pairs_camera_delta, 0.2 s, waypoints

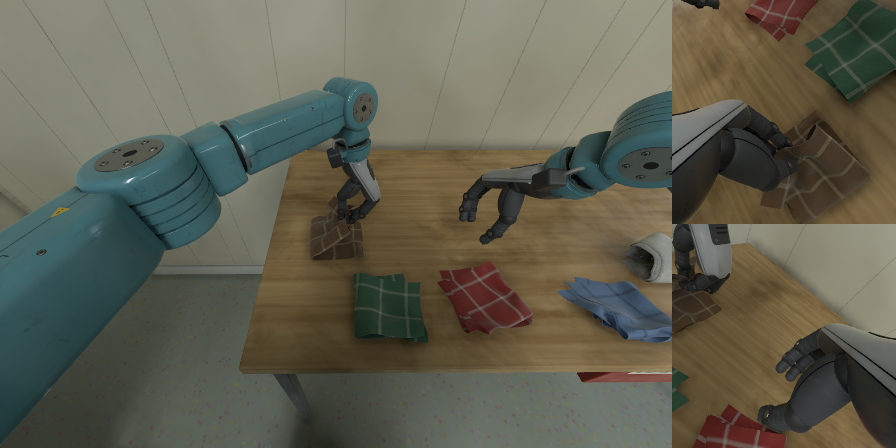R 249 3 427, -16 77 62, -10 -64 76, 44, tips 15 17 124, 21 76 125, 4 77 125. L 14 -17 515, -50 64 59, -87 -32 -39, 0, tips 15 -46 121, 22 -56 125, 3 -54 123. Base. Head 0 45. Camera 1226, 0 -71 -71

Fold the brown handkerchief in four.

R: position x=+0 y=+0 z=+0 rotation rx=-0.4 ry=+0.0 rz=+0.0 grip=+1 thumb thumb_x=+0 thumb_y=+0 thumb_z=+0 index index_x=+0 index_y=+0 index_z=+0 middle middle_x=+0 middle_y=+0 middle_z=+0 | L: position x=+24 y=+22 z=+21 rotation rx=-0.3 ry=-4.4 rz=+4.9 thumb thumb_x=+5 thumb_y=-27 thumb_z=-16 index index_x=-3 index_y=+23 index_z=-12 middle middle_x=+2 middle_y=+7 middle_z=-4 | base forward=+0 left=+0 turn_left=+0.0 | head pan=-0.3 tilt=+0.1
